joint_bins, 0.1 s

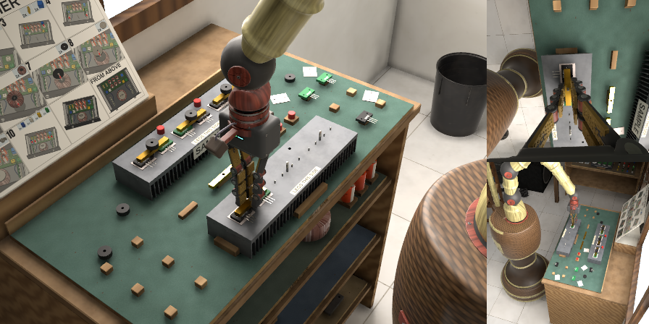R joints 37 6 38 107 0 30 108, 388 -269 91, -1 0 -100, 58 -81 0, 11. Torso joints 221. Base. Camera 616 502 890, -20 -72 -67, -96 28 -2

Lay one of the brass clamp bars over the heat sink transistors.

128 128 128 128 128 128 128 51 128 128 128 128
